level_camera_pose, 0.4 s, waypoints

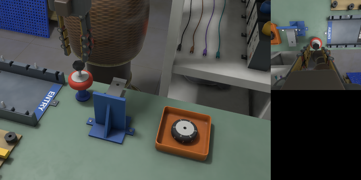R -143 459 607, 0 100 0, -97 0 25, 44. Camera 646, 3 71 71, 100 -4 0
R464615402500600500403500525044

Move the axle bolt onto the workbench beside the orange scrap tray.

R464624402
